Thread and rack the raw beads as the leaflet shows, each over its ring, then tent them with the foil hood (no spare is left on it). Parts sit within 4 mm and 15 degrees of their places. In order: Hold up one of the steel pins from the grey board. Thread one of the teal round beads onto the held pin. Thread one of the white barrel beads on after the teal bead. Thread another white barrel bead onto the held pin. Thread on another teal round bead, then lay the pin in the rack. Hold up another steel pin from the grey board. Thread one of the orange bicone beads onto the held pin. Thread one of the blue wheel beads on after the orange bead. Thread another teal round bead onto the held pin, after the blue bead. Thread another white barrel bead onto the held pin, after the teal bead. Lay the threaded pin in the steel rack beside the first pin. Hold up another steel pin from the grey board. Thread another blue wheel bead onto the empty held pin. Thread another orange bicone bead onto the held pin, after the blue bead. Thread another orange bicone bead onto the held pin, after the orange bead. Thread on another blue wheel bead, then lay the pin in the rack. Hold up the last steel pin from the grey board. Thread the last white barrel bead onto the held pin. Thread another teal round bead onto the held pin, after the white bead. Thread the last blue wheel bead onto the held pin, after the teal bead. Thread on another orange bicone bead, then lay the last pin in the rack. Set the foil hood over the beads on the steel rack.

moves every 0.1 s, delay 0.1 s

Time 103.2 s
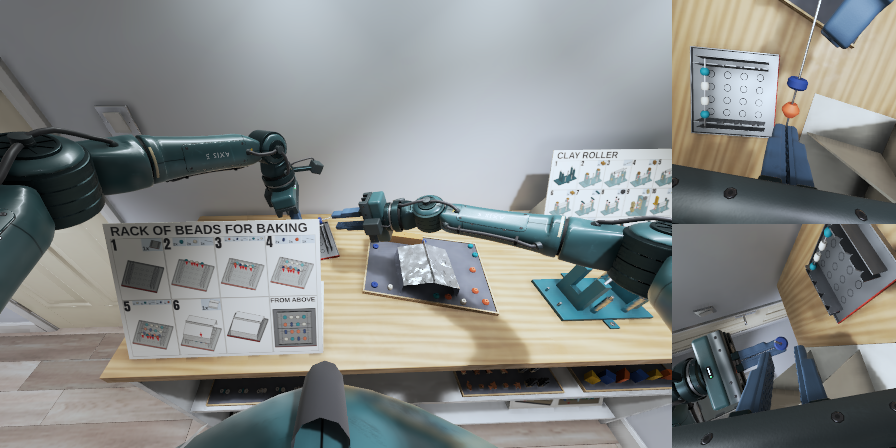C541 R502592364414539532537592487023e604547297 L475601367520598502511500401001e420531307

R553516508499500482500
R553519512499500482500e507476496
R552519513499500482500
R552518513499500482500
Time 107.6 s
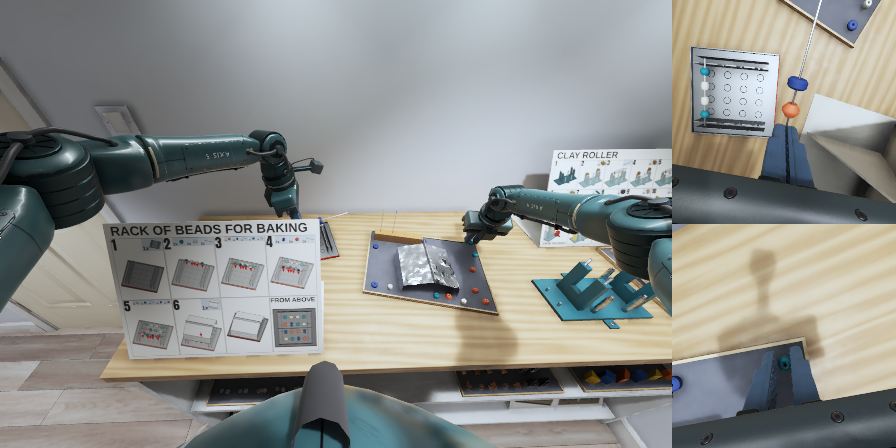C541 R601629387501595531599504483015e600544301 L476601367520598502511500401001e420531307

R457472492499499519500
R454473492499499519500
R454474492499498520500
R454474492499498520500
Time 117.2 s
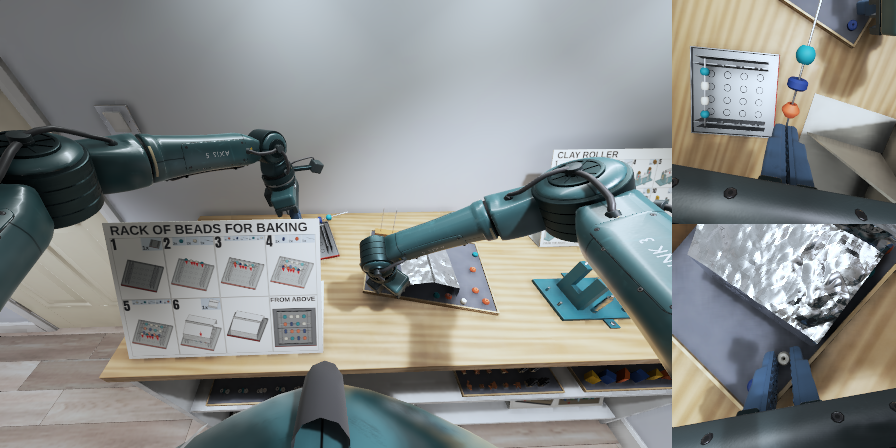C541 R534636346530591528568500427013e575541312 L476601367520598502511500401001e420531307

hold
R500498500
R499491501500500501497
R498484505500499502500
R492485520502496507500
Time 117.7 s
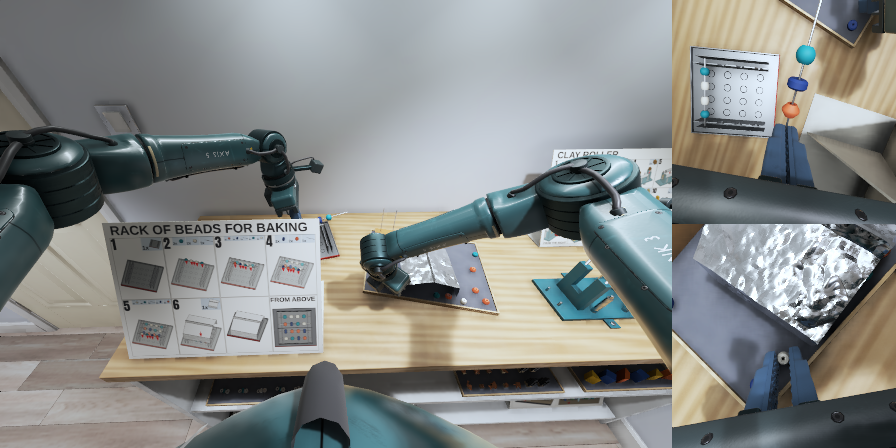C541 R533632347529592528568501427013e576539312 L476601367520598502511500401001e420531307

R487491536505494512500
R484497545506492516500
R483500546506492517500e505507498
R482500546507492517500
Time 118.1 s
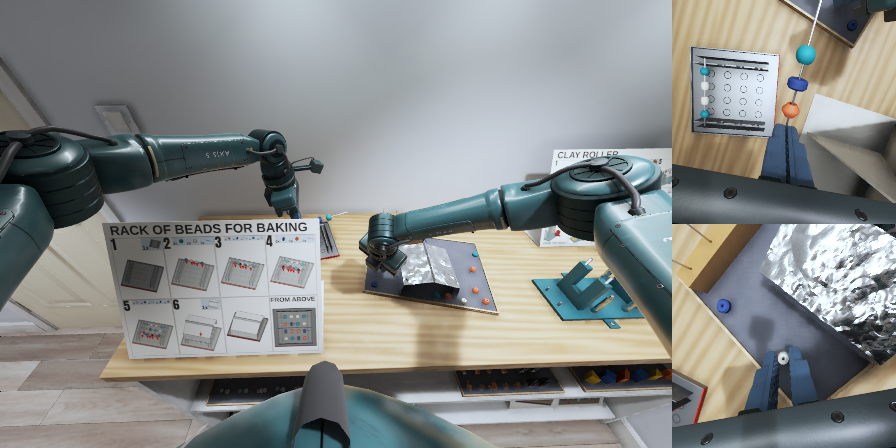C541 R527630364506593537573521435013e579541311 L475601367520598502511500401001e420531307

R481501545507491517500
R482500541506491517500
R484495536506491517500
R486489526506491517500
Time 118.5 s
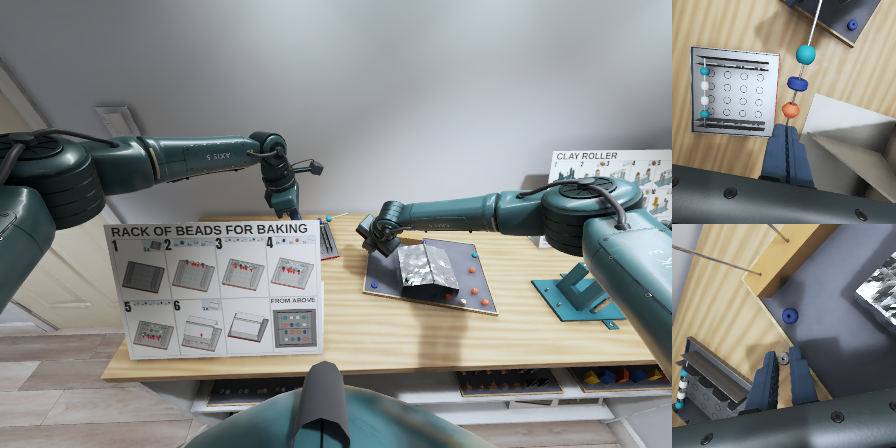C541 R519630382479587544572544447013e579548310 L475602367520598502511500401001e420531307

R488483516506491517500
R491477504505491517500
R493471495505491517500
R494467486505491517500
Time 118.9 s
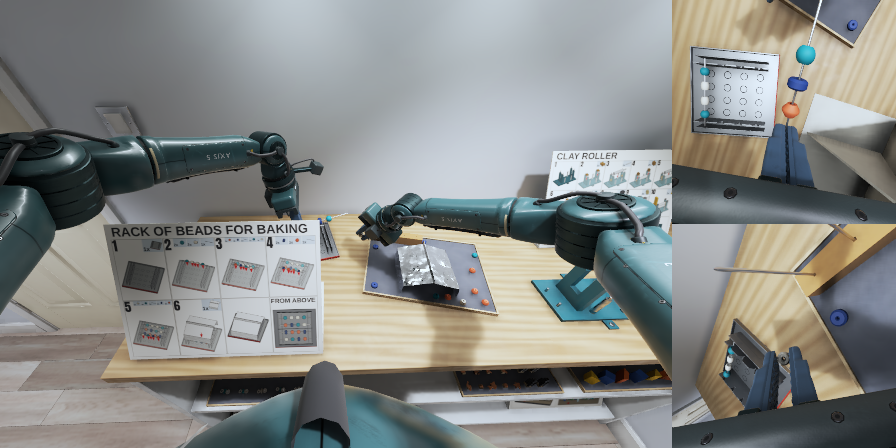C541 R515620385453575546565565460013e587551307 L476602367520598502511500401001e420531307

R494464482504491517500
R495463480504490517500
R495463480504490517500
R495463480504490517500
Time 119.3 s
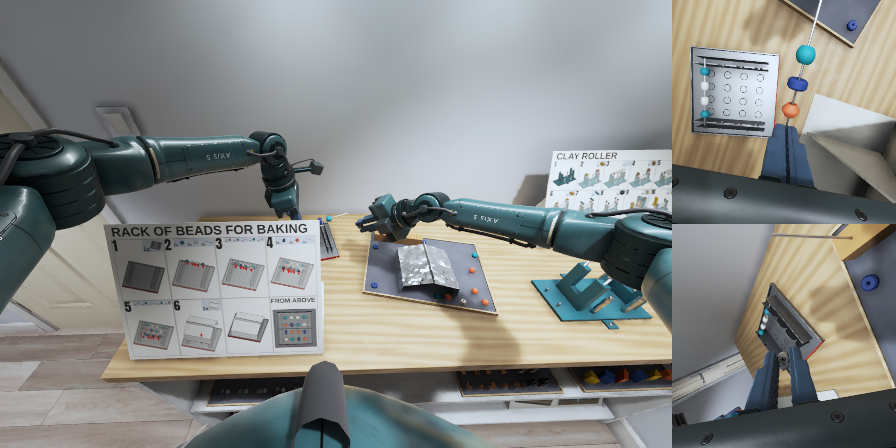C541 R514605377430558542551581473013e600554298 L475602367520598502511500401001e420531307

R494463480504490517500
R493467482504491517500
R491474485504491516500
R490485490503492513500
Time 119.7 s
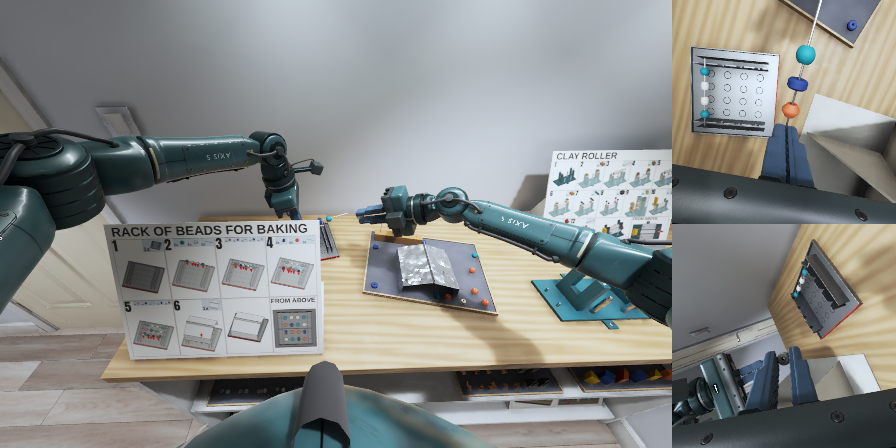C541 R511591369414537535533593484013e605563291 L475602367520598502511500401001e420531307

R491494495503495509500
R494499498501498505500
hold
hold
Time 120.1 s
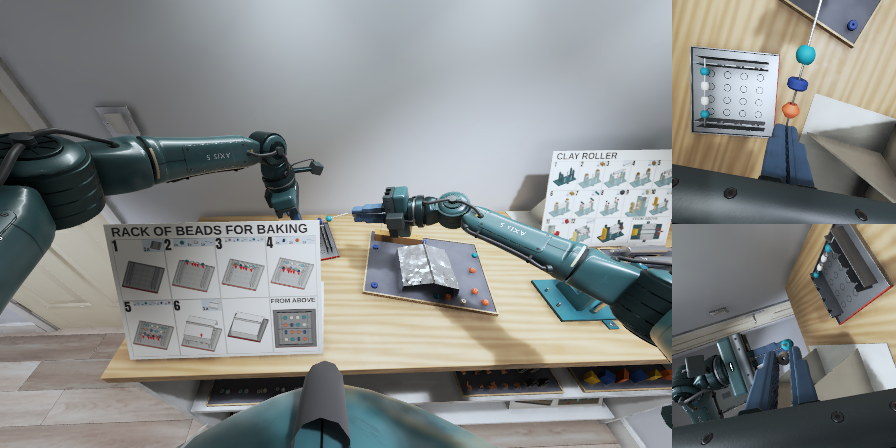C541 R509589368409528532525596487013e604567290 L475602367520598502511500401001e420531307

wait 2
R500501503
R499501506
R498501507
R497501507
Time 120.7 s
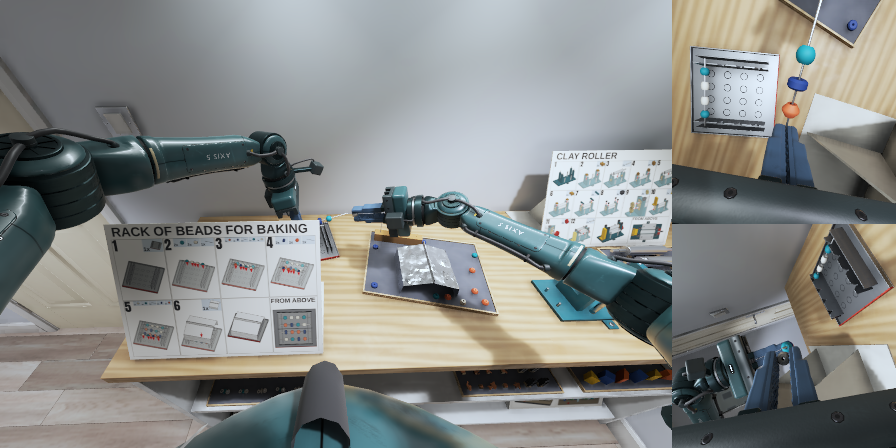C541 R509589370409528532525596487013e602568291 L475602367520598502511500401001e420531307

R497501505501500499500
R497501502
R495502500
R493502499
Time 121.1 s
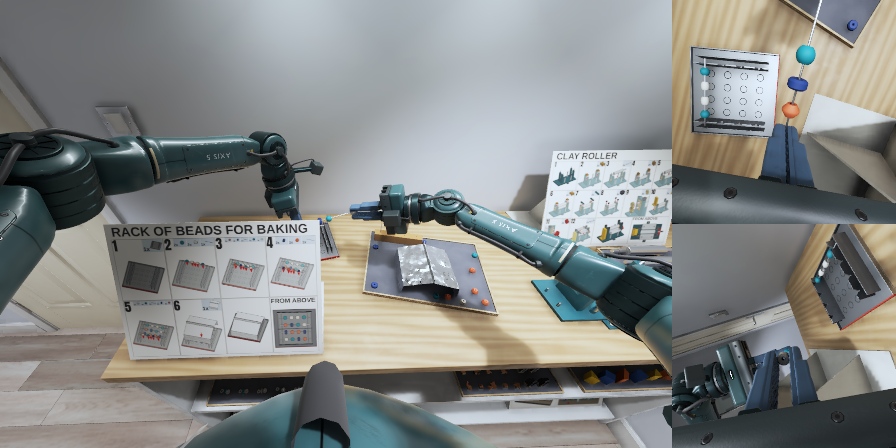C541 R507590371410529532526596488013e600568292 L476602367520598502511500401001e420531307

R491502499
R488503499
R485504499
R483504499
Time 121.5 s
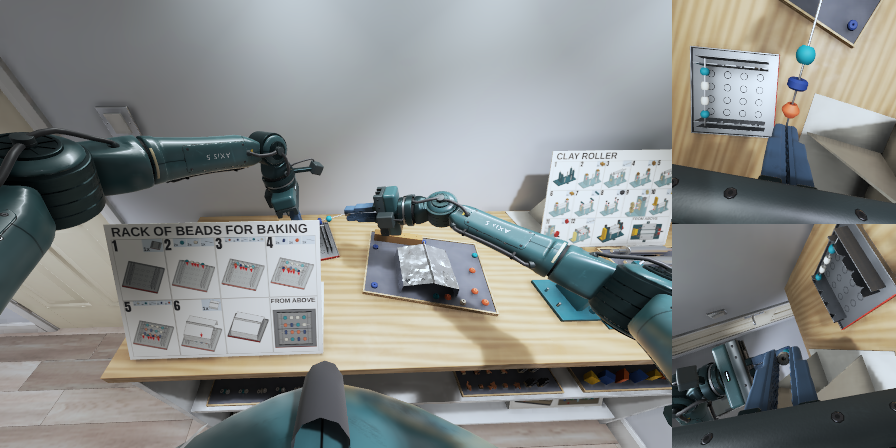C541 R503591371410529532526596488013e598569294 L475602367520598502511500401001e420531307

R488503499
hold
hold
hold
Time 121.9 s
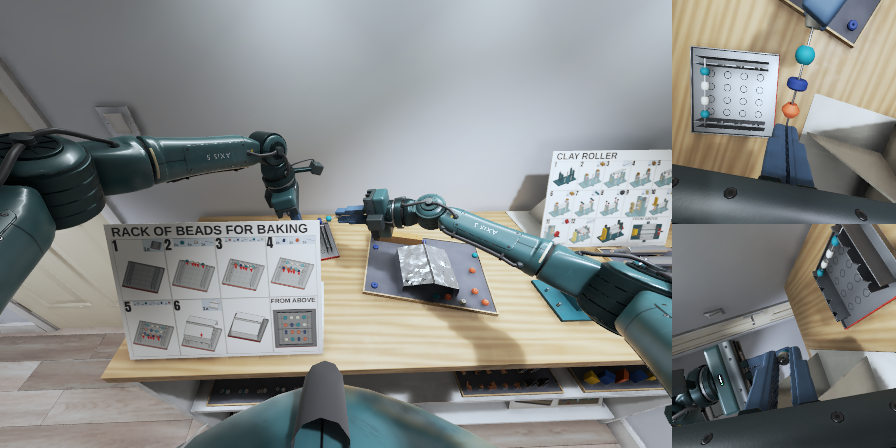C541 R499592370410529532526596488013e596569295 L476602367520598502511500401001e420531307

hold
R500500500500500500511
hold
hold
hold
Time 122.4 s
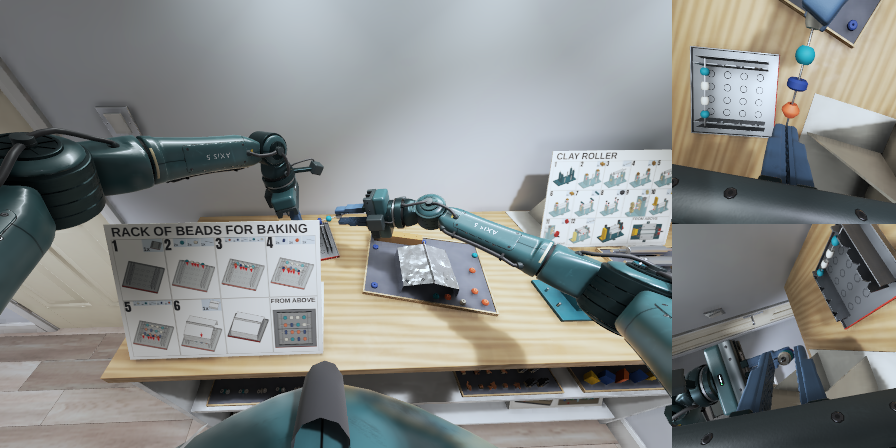C541 R499592370410529532526596488024e596569295 L476602367520598502511500401001e420531307

R501499499
R508497497
R515495495500500498500
R519495492500499491500
R519496490500498485500
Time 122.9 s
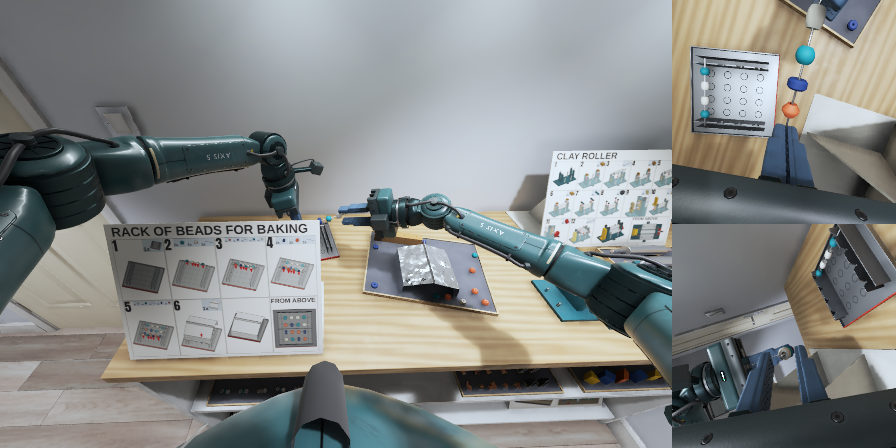C541 R503591369411531532529595488024e601565293 L475602367520598502511500401001e420531307

R519499494500499482500 L499500500500499501500
R519503500500499482500 L498500500499498503500
R520505507500498481500 L497500500499497506500
R521507512500498481500 L495500500499496509500
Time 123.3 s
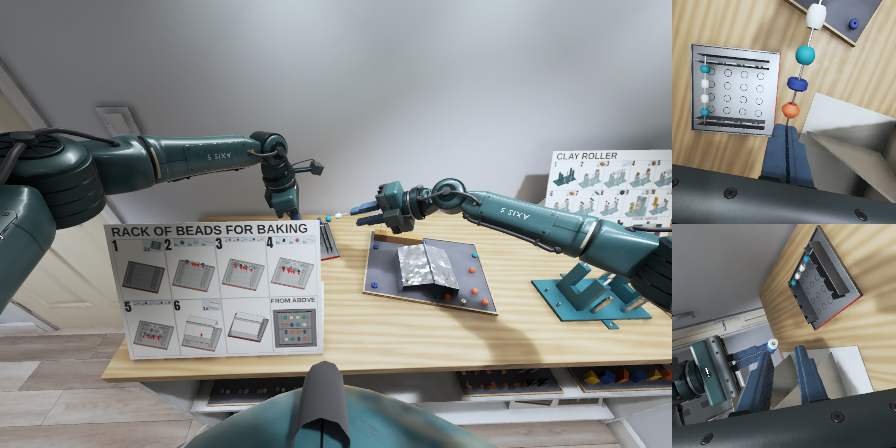C541 R511591367421553530552585489024e605552295 L475602367517598502513500401001e422530307

R520507513501499481500 L493501499498494511500
R520508513501499481500 L492501499497494513500
R521507513500499481500 L493501499498494512500
R521507513500499481500 L495500499498495511500
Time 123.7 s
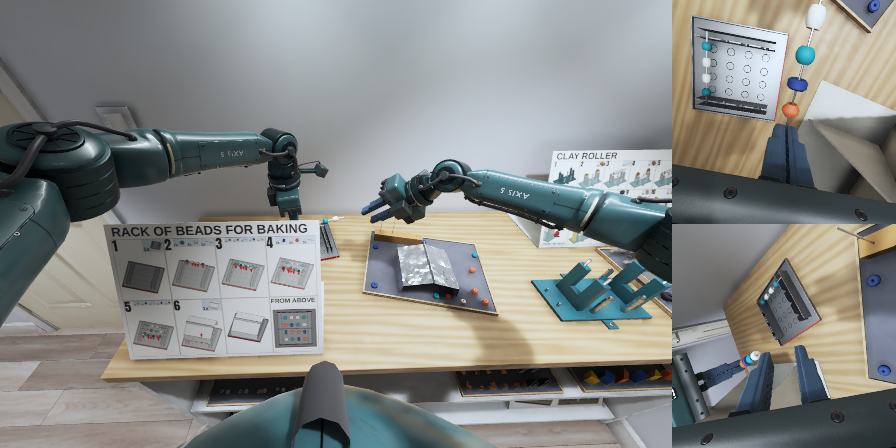C541 R520594373438573529574567491024e601545299 L472602366501600500520499402001e428529308

R520506513500499481500 L496500499498497508500
R520506514500499481500 L497500500499498505500
R521505514501499481500
R521505513501498481500
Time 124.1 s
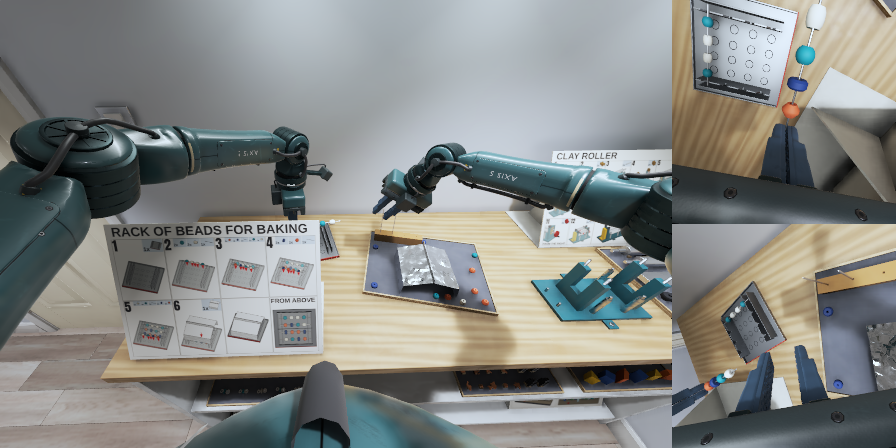C541 R528597378460587529589544492024e595539304 L470602366491600497525500403001e432529309

R521505513500498481500
R521505513500499481500
R521505513501499481500
R520504513501499482500
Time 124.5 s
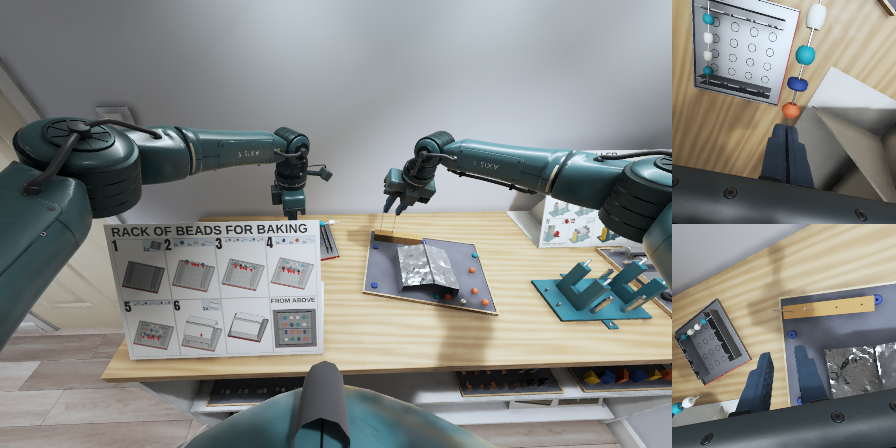C541 R537599384484595529598518495024e588536308 L470602366490600497525500403001e432529309

R515504510500499486500
R510504506500500491500
R505503503
R502501501501500499500
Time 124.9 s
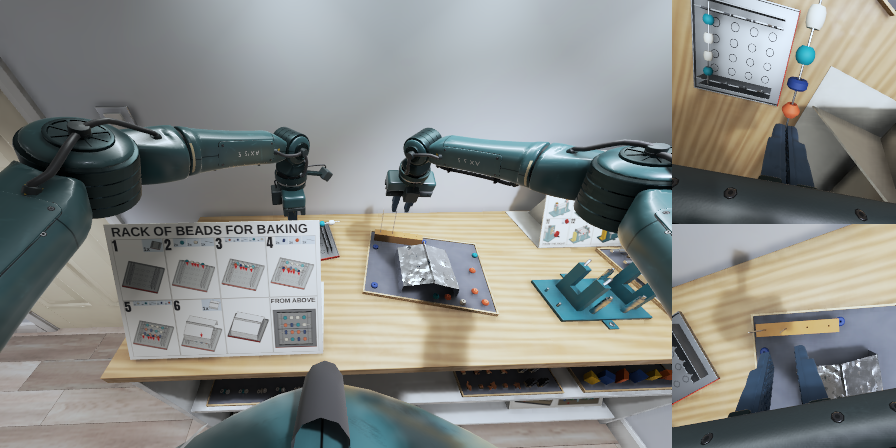C541 R543601387501596529600500496024e583535310 L471602366490600497525500403001e432529309

hold
hold
R499500500
L499500500 B500500499
L497500499500499500500 B500500498
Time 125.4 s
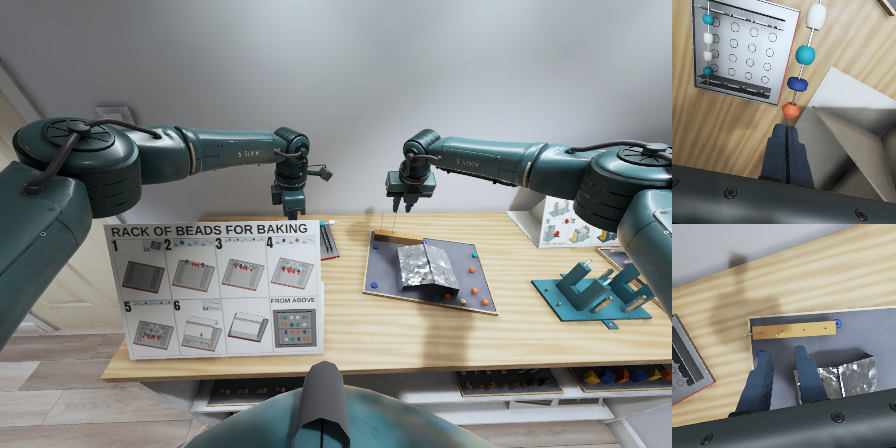C541 R543601388501596530600500496024e583535309 L470602366491600497525500403001e432529309

L495500499 B500500496
L494500499500499500500 B500500494
L493500499500499500500 B500500492
L491500498500498500500 B500500491
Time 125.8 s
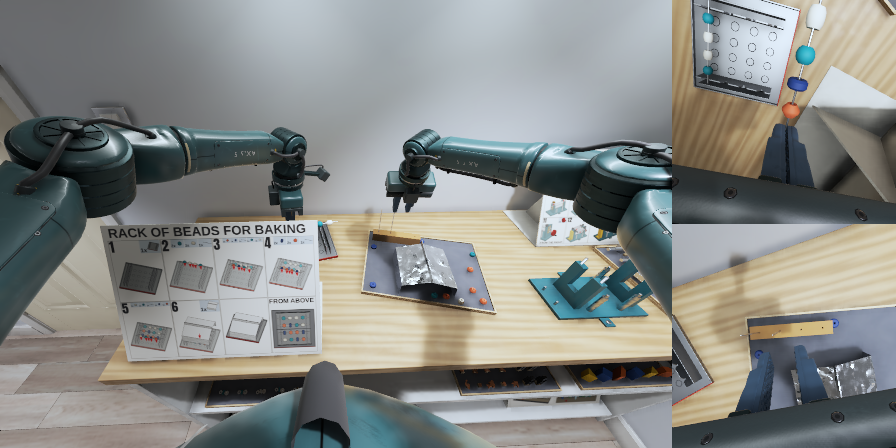C541 R543601388501596530600500496024e584535309 L468603366491600497526500404001e430528309

L489500497500498500500 B500500490
L487500497500497500500 B500500488
L486500497500497500500 B500500486
L485500496500497500500 B500500485
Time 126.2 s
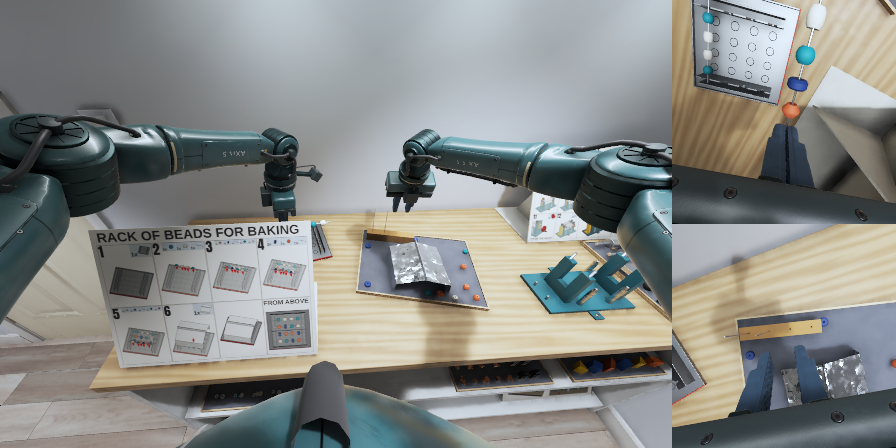C541 R543601388501596530600500496024e584535309 L463603365491600497530500405001e426527308

L484500495500497500500 B500500484
L482500495500496500500 B500500482
L482500495500496500500 B500500481
L481500494500496500500 B500500480
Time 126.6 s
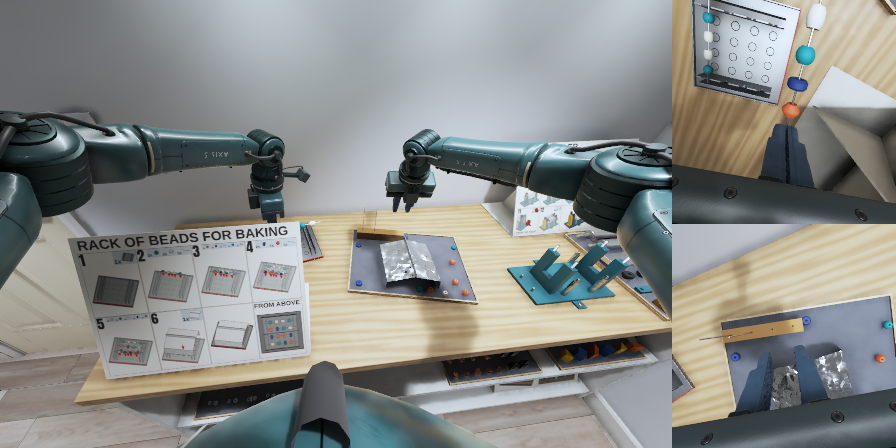C541 R543601388501596530600500496024e584535309 L456603363491600497535500406001e419526306

L479500493500496500500 B500500479
L478500492500496500500 B500500478
L478500492500495500500 B500500477
L478500491500495500500 B500500477
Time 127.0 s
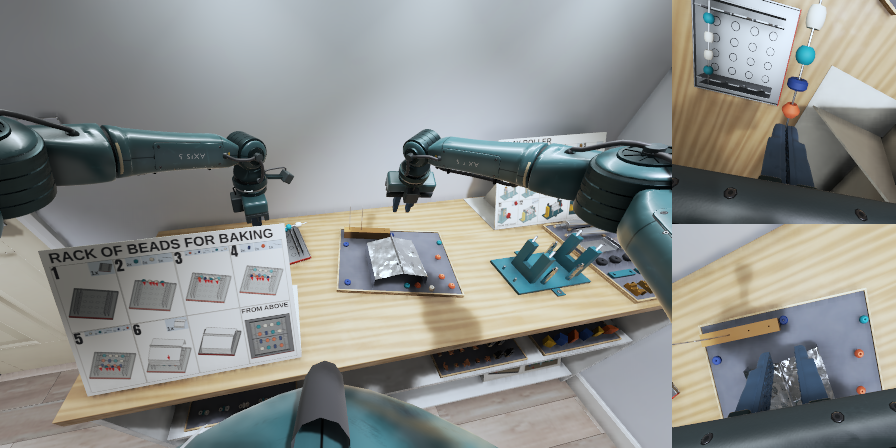C541 R543601388501596530600500496024e584535309 L447603360491600497540501408001e411524303

L478500491499495500500 B500500476
L477500490499495500500 B500500475
L477500489500495500500 B500500475
L477500489500495500500 B500500475
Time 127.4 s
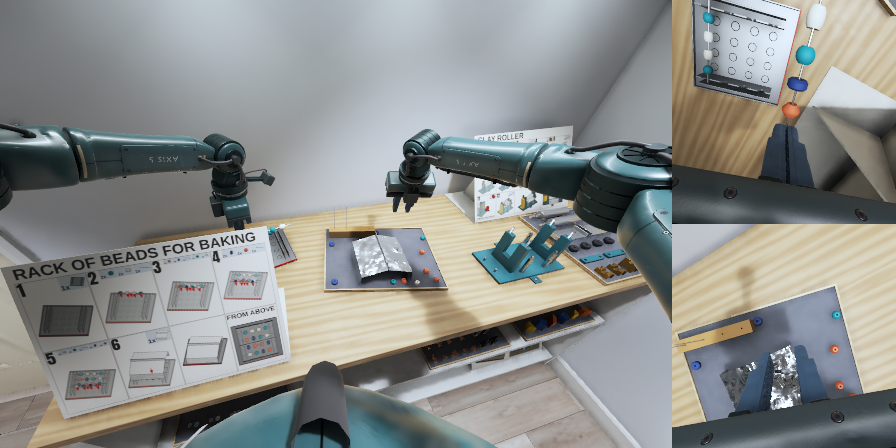C541 R543601388501596530600500496024e584535309 L438603356491600495547500412001e403523299

L477500489500495500500e483495487 B500500475
Re498497500 L477500488500495500500e483496487 B500500475
L478499488500495500500e483496486 B500500475
L478499488500495500500 B500500475
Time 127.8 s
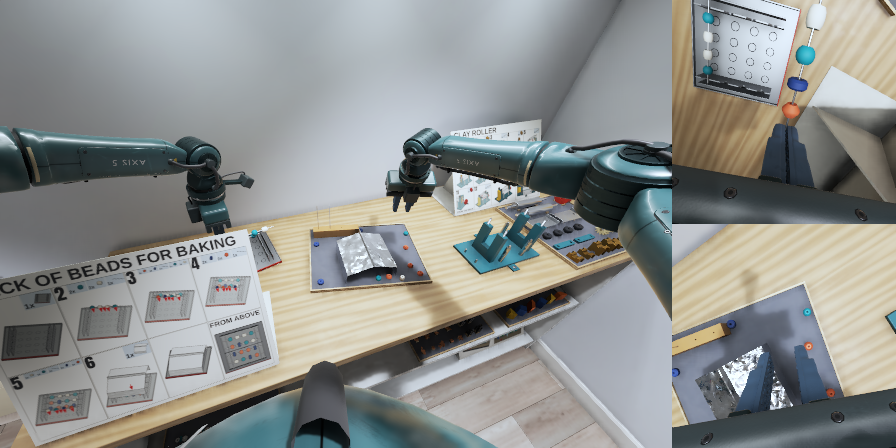C541 R543600388501595530600500496024e584534309 L428602351492600495554500416001e395521293

L478500487500495500500 B500500476
L479501487499495500500 B500500476
L480500487499496500500 B500500477
L481500487500496500500 B500500477
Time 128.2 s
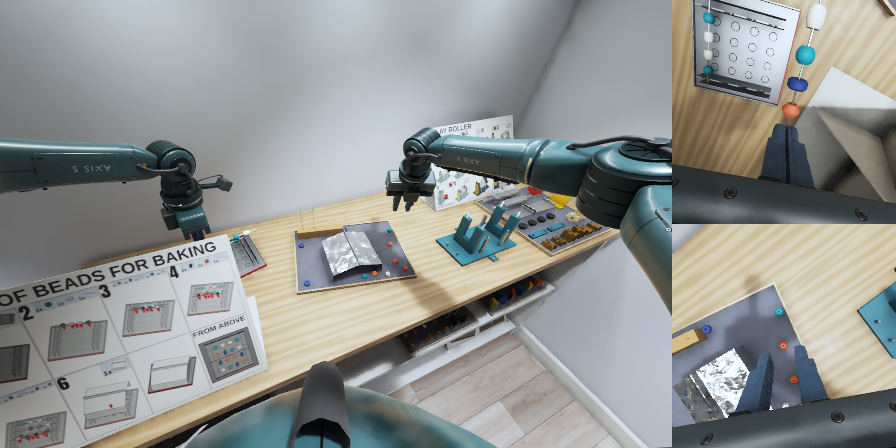C541 R543600388501596530600500496024e584534309 L419602345492600494560500420001e388521287

L482500487500496500500 B500500478
L483500488500496500500 B500500479
L484500488500496500500 B500500481
L485500489500496500500 B500500482
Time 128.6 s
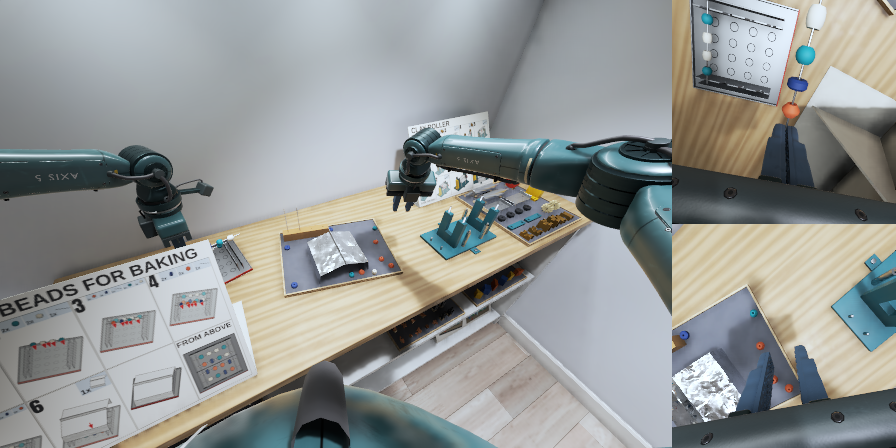C541 R543601388501596530600500496024e584534309 L411602340492600494564500423001e382521280

L485500489500496500500 B500500482
L487500490500497500500 B500500483
L489500490500497500500 B500500485
L490500491500497500500 B500500487
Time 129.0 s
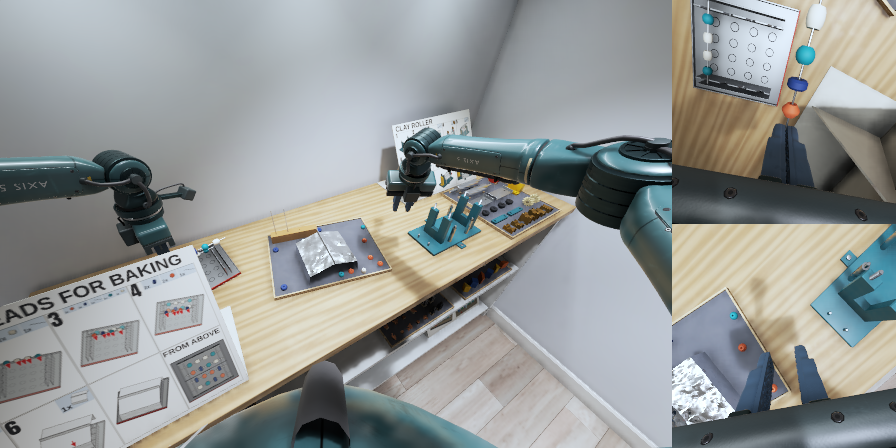C541 R543601388501596530600500496024e583534309 L405602335493600494568500427001e378522275

L490500492 B500500488
L492500494500498500500 B500500490
L493500494 B500500491
L495500495499498500500 B500500493
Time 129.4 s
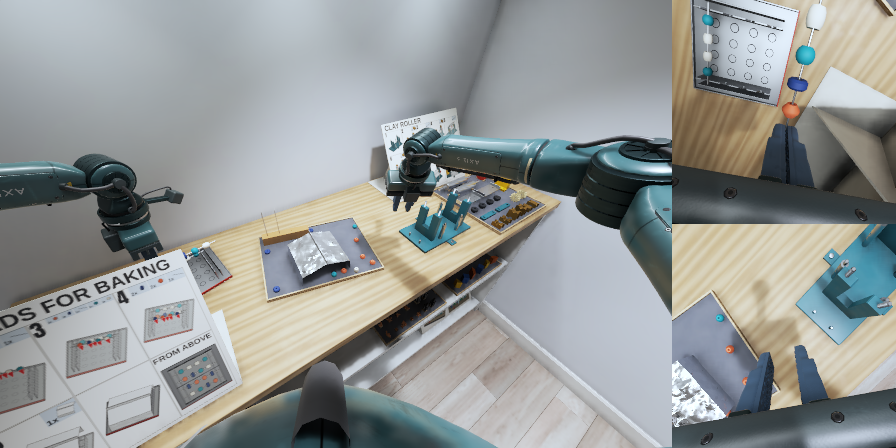C541 R543601388501596530600500496024e583534309 L402602332493600494571500429001e375523271

L496500496 B500500494
L497500498 B500500496
hold
L500500499
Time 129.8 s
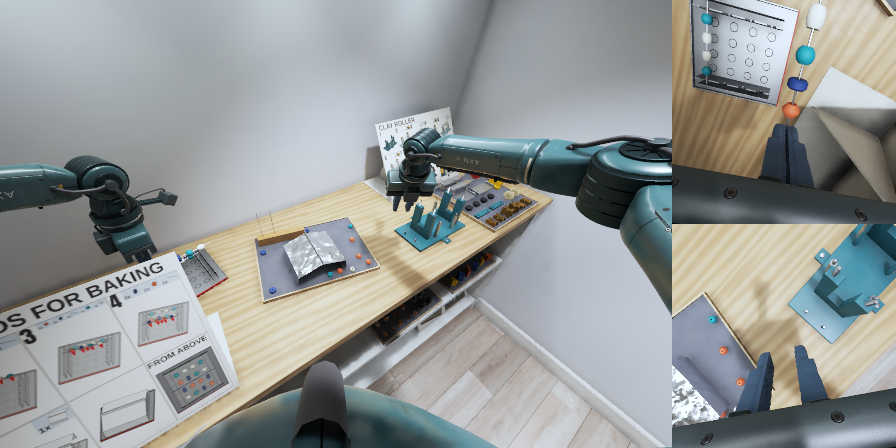C541 R543601388501596530600500496024e583534310 L400602331493600493572500430001e374523270

hold
L500500500
hold
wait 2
L497504503
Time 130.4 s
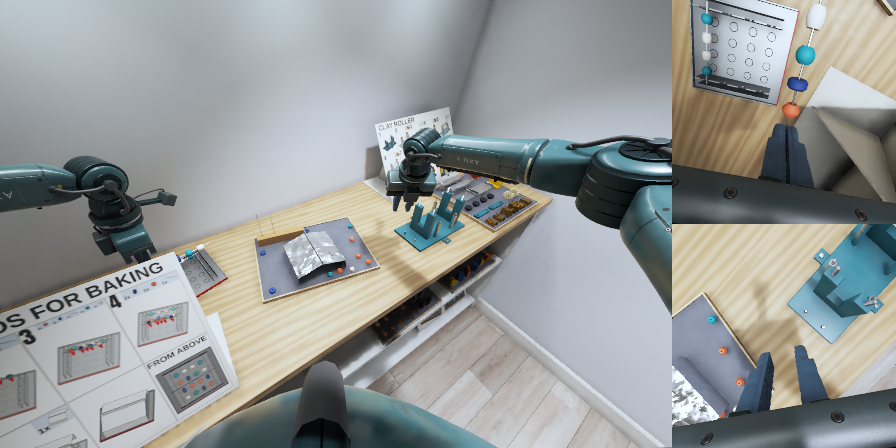C541 R543601388501596530600500496024e583534310 L400602331493600493571500430001e374523269

L492508507e501508505
L485516514e501516507
L478523520e503522511
L472528525
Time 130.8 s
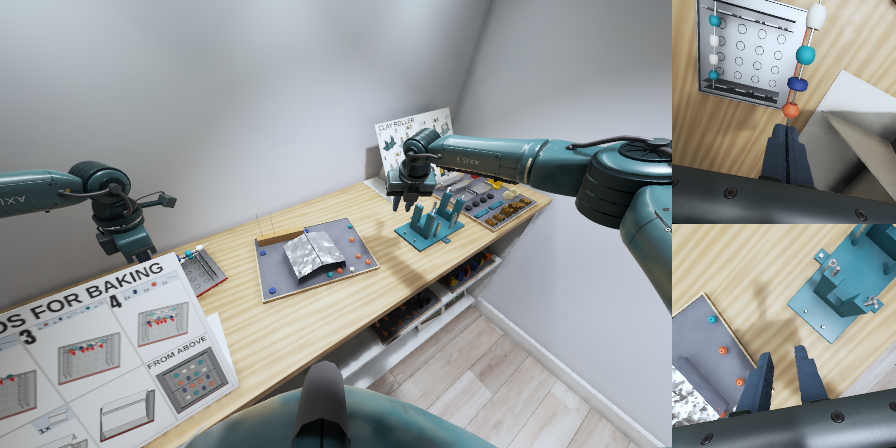C541 R543601388501595530600500496024e583534310 L394608336493599492571499430001e375529273

L470530528
L472529527
L475526523
L483520516501500501500
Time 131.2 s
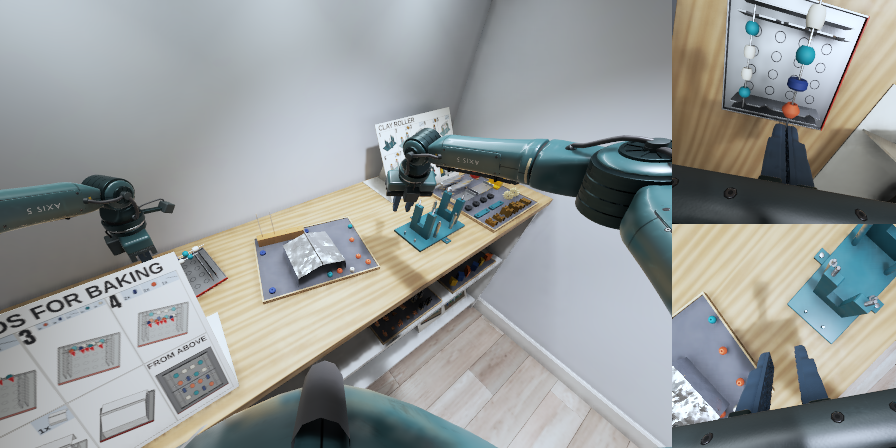C541 R543601388501596530600500496024e583534309 L382620347494599492571499430001e381537282

L491514509
L497507504
hold
hold
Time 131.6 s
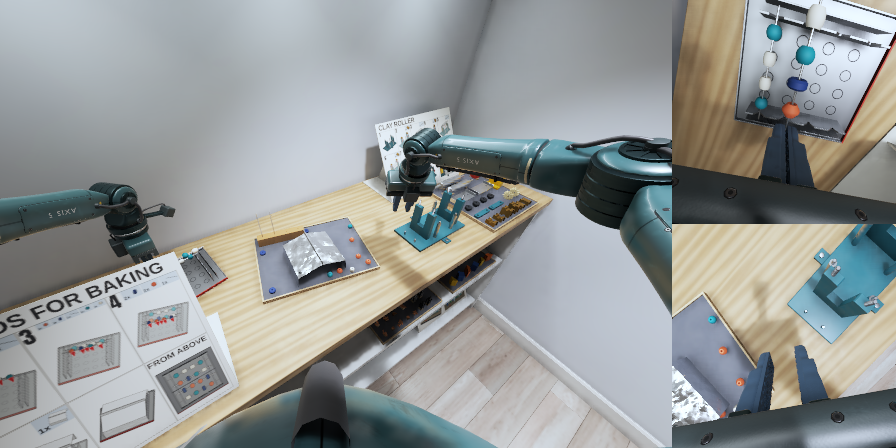C541 R543601388501596530600500496024e583534310 L380624349493599493571500430001e383539284

hold
L498502498
L496506496
L493512492
L492516491
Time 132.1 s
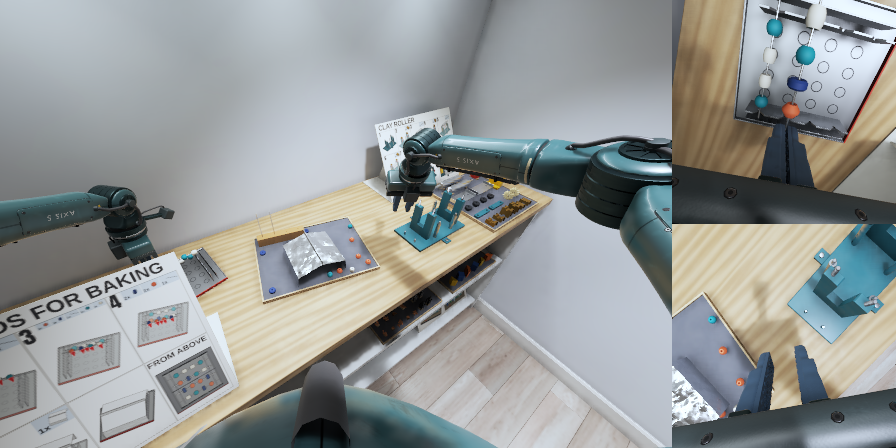C541 R543601388501596530600500496024e583534310 L379627347493599493571500430001e382540283

L494515494
L498512499
L500509500
L500506500
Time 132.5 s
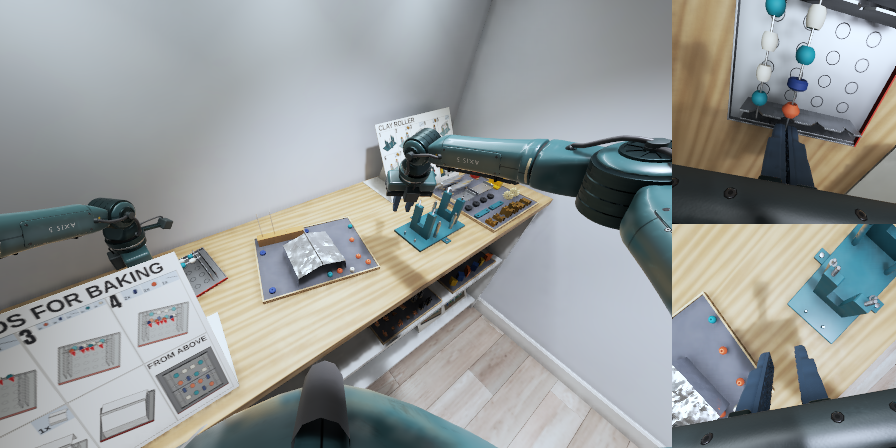C541 R543601388501596530600500496024e583534309 L377632346493599493571500430001e382543283

hold
L500501500
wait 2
L500500500500499500517
hold
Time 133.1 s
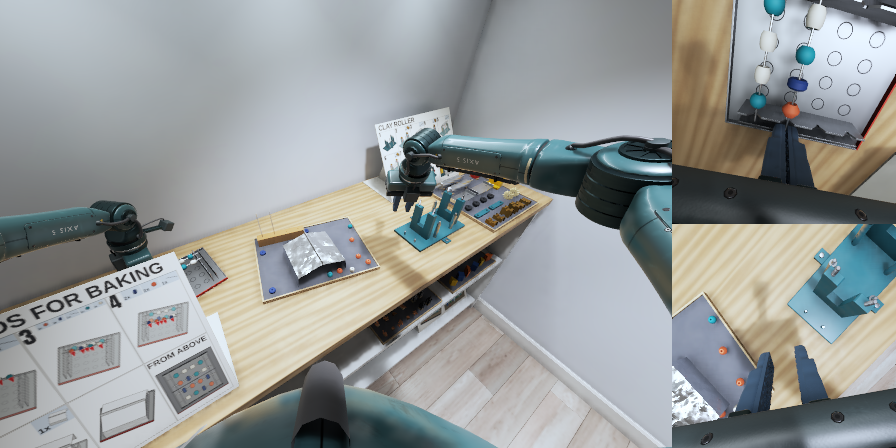C541 R543601388501596530600500496024e583534310 L377633346493599493572500430001e382543283

hold
hold
hold
hold
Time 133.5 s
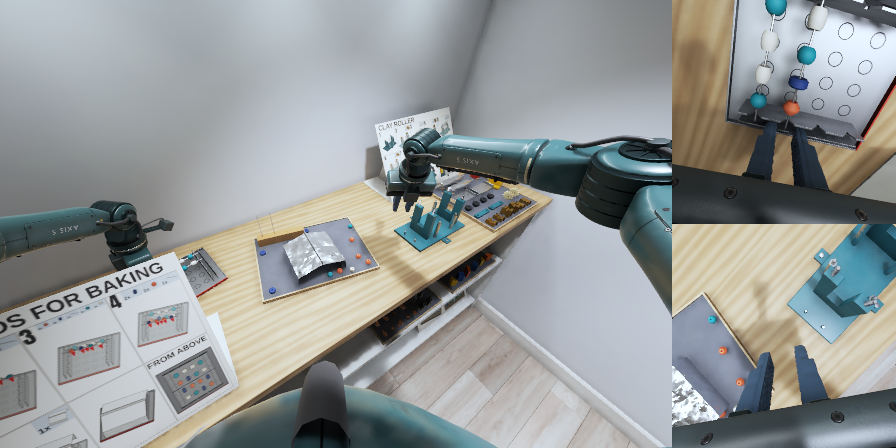C541 R543601388501596530600500496024e583534310 L377633346493599493572500431018e382543283

L500495500
L500487500
L504475498502501498500
L513463494504503495500
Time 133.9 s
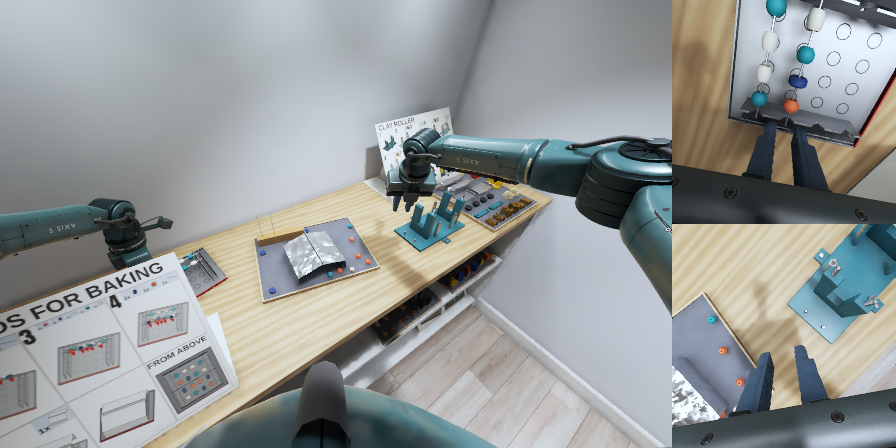C541 R543601388501596530600500496024e583534309 L377629346493599493572500431018e380540281

L522457489506504493500
L528457485508506491500
L531458484509506490500e481485465
L532459484508506489500
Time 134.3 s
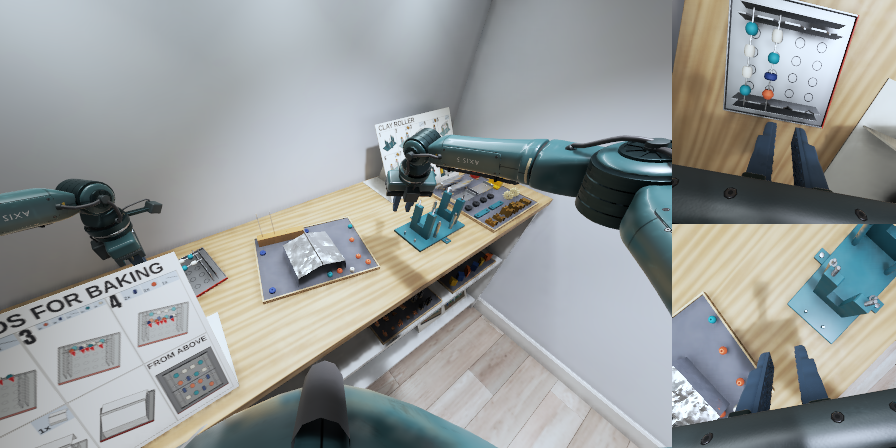C541 R543601388501596530600500496024e583534310 L387612341504600504567500426018e371533266

L529466487507506491500
L521476490505504493500
L512486494503502495500
L505494498
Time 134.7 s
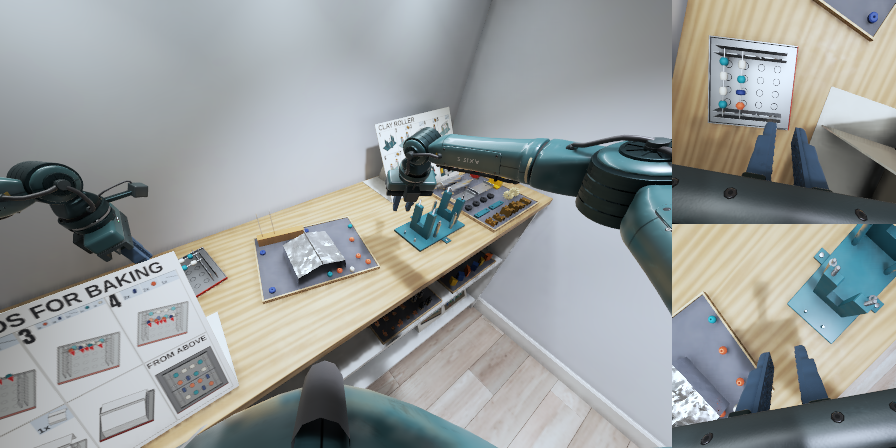C541 R543600388501596530600500496024e583534310 L397598336515598513562500421018e368531257

hold
hold
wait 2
L501500501500501500500 B500500501
L502500502 B500500502
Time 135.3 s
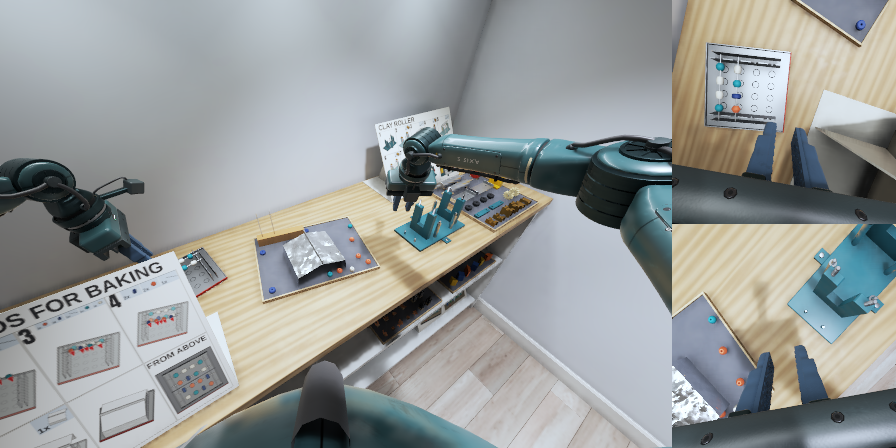C541 R543600388501596530600500496024e583534310 L398598336517598513561500421018e368531257

L503500503500501500500 B500500504
L505500504500501500500 B500500506
L506500505500501500500 B500500508
L507500507500502500500 B500500509
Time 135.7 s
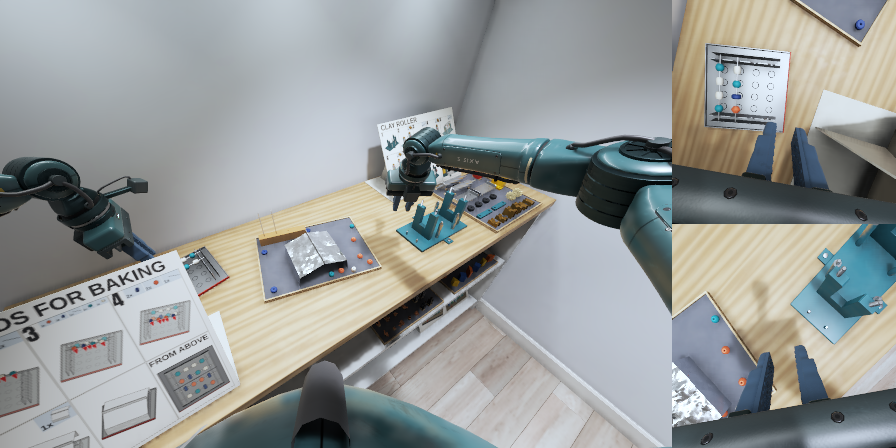C541 R543600388501596530600500496024e583534310 L400598337517598512560500420018e368531259

L509500508500502500500 B500500511
L511500509500503500500 B500500512
L512499509500503500500 B500500514
L513500510500503500500 B500500515
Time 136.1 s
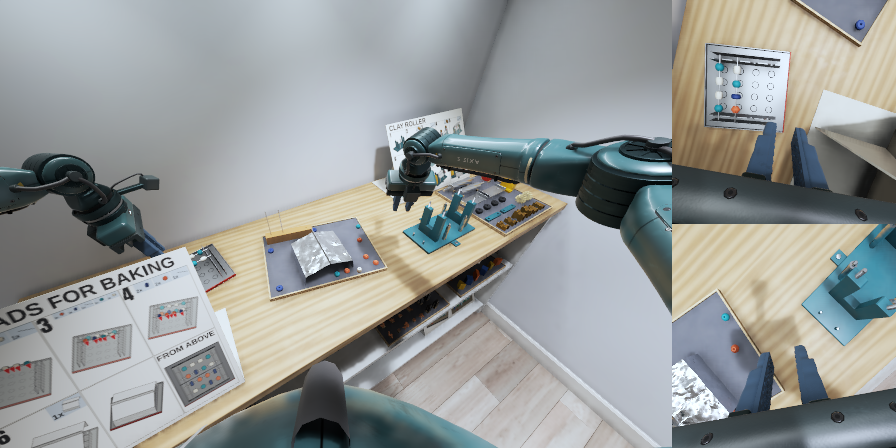C541 R543600388501596530600500496024e583534310 L404598341517598512557500418018e370530264

L514500511500503500500 B500500516
L515500511500504500500 B500500517
L516500512501504500500 B500500519
L517500512501504500500 B500501520
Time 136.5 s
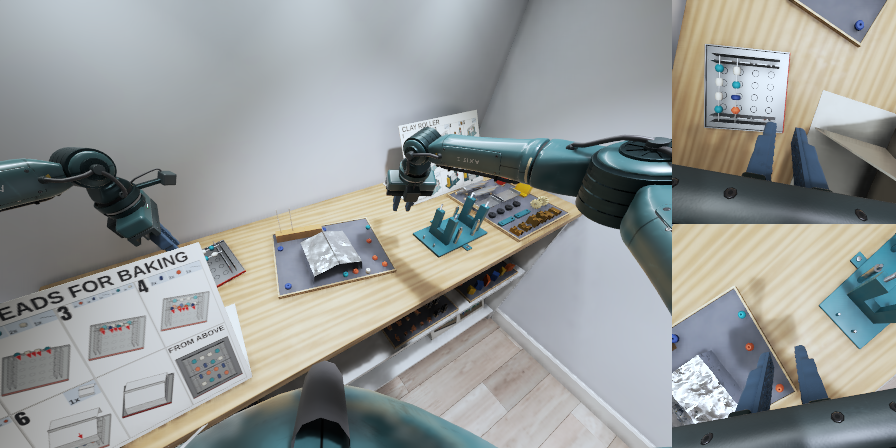C541 R543600388501596530600500496024e582534310 L410598345518598511553500415018e374530270

L519500513500504500500 B500501521
L520500513500504500500 B500500522
L521500513500505500500e513494517 B500500523
L521499513500505500500e514496518 B500500524
